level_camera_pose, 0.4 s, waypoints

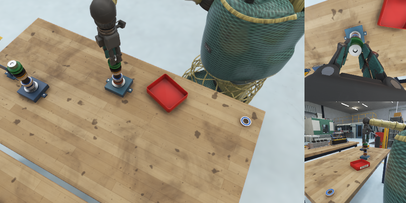R -155 739 629, 0 100 0, 54 0 -84, 34. Camera 966, 1 87 49, 100 -1 0
R461685407500600500554500416034

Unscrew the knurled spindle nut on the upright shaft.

R461685407500600500594500465024
